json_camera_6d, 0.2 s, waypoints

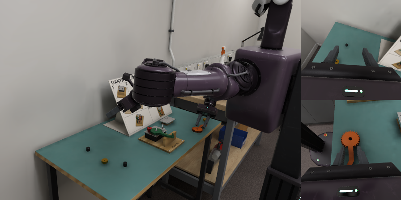R 286 142 1363, -44 84 -32, -82 -24 51, 33. L -149 47 988, -75 47 47, 36 -30 88, 65. Base. Camera 604, 6 -94 -35
{"right": {"position": [0.286, 0.142, 1.363], "rotation": [-0.353, -0.492, -0.795, -0.824, -0.238, 0.514], "gripper": 0.033}, "left": {"position": [-0.149, 0.047, 0.988], "rotation": [-0.552, -0.832, -0.058, 0.362, -0.302, 0.882], "gripper": 0.065}, "base": [0.000, 0.000, 0.000]}

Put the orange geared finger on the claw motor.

{"right": {"position": [0.286, 0.141, 1.363], "rotation": [-0.357, -0.497, -0.791, -0.818, -0.242, 0.522], "gripper": 0.000}, "left": {"position": [-0.149, 0.047, 0.988], "rotation": [-0.554, -0.830, -0.061, 0.358, -0.303, 0.883], "gripper": 0.065}, "base": [0.000, 0.000, 0.000]}
